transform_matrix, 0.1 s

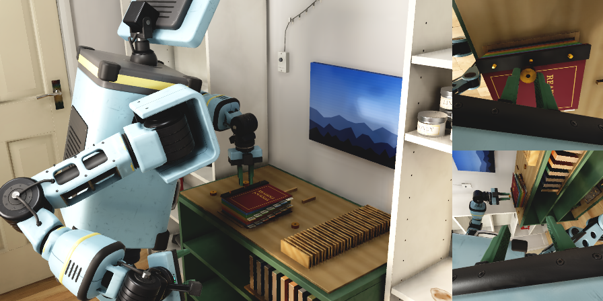R 25 -339 177, 69 65 -32, -3 -42 -91, 60. L 431 164 112, 0 -1 -100, 98 -21 0, 25. Base. Camera -281 -1275 817, 38 86 -34, 91 -42 -4
right matrix: 0.720 -0.029 0.694 0.025 -0.639 -0.417 0.646 -0.339 0.271 -0.908 -0.319 0.177; gripper: 0.060
left matrix: 0.209 0.978 -0.002 0.431 0.978 -0.209 -0.008 0.164 -0.009 0.000 -1.000 0.112; gripper: 0.025
base: 0.000 0.000 0.000

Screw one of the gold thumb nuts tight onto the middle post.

right matrix: 0.720 -0.030 0.694 0.025 -0.640 -0.417 0.646 -0.339 0.270 -0.908 -0.319 0.177
left matrix: 0.210 0.978 -0.002 0.433 0.978 -0.211 -0.008 0.169 -0.008 0.000 -1.000 0.111; gripper: 0.000
